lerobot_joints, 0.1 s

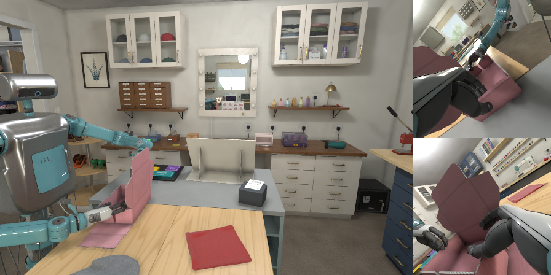R joints 17 36 -31 93 134 -23 -19, 499 -110 78, 7 99 -14, 99 -5 13, 53, tips 18 14 125, 21 81 126, 5 82 126. L joints 64 38 -63 86 101 -62 -53, 499 106 80, 2 -17 -98, -7 98 -18, 24, tips 15 -28 124, 21 -67 125, 4 -67 126. Torso joints 348. Base. Camera 1005 -979 585, -12 97 -22, 99 12 -1
{"right_j1.pos": 17.3, "right_j2.pos": 36.4, "right_j3.pos": -31.5, "right_j4.pos": 92.7, "right_j5.pos": 133.9, "right_j6.pos": -22.7, "right_j7.pos": -18.9, "right_grip.pos": 55, "right_thumb_x.pos": 18.0, "right_thumb_y.pos": 13.6, "right_thumb_z.pos": 124.8, "right_index_x.pos": 21.0, "right_index_y.pos": 81.4, "right_index_z.pos": 125.6, "right_middle_x.pos": 5.2, "right_middle_y.pos": 82.0, "right_middle_z.pos": 125.6, "left_j1.pos": 64.0, "left_j2.pos": 38.3, "left_j3.pos": -63.1, "left_j4.pos": 85.9, "left_j5.pos": 101.3, "left_j6.pos": -61.9, "left_j7.pos": -53.3, "left_grip.pos": 25, "left_thumb_x.pos": 15.4, "left_thumb_y.pos": -28.2, "left_thumb_z.pos": 123.8, "left_index_x.pos": 20.9, "left_index_y.pos": -66.9, "left_index_z.pos": 125.4, "left_middle_x.pos": 4.0, "left_middle_y.pos": -66.9, "left_middle_z.pos": 125.5, "t1.pos": 347.8, "forward.pos": 0.0, "left.pos": 0.0, "turn_left.pos": 0.0}

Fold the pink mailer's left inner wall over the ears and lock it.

{"right_j1.pos": 17.0, "right_j2.pos": 35.7, "right_j3.pos": -31.1, "right_j4.pos": 91.8, "right_j5.pos": 134.1, "right_j6.pos": -23.4, "right_j7.pos": -19.5, "right_grip.pos": 56, "right_thumb_x.pos": 14.9, "right_thumb_y.pos": 12.4, "right_thumb_z.pos": 124.6, "right_index_x.pos": 21.0, "right_index_y.pos": 81.1, "right_index_z.pos": 125.4, "right_middle_x.pos": 4.1, "right_middle_y.pos": 81.8, "right_middle_z.pos": 125.6, "left_j1.pos": 66.0, "left_j2.pos": 39.4, "left_j3.pos": -62.0, "left_j4.pos": 86.7, "left_j5.pos": 102.4, "left_j6.pos": -64.8, "left_j7.pos": -52.3, "left_grip.pos": 24, "left_thumb_x.pos": 15.6, "left_thumb_y.pos": -27.5, "left_thumb_z.pos": 124.1, "left_index_x.pos": 20.8, "left_index_y.pos": -65.6, "left_index_z.pos": 124.9, "left_middle_x.pos": 4.1, "left_middle_y.pos": -66.3, "left_middle_z.pos": 124.4, "t1.pos": 347.5, "forward.pos": 0.0, "left.pos": 0.0, "turn_left.pos": 0.0}
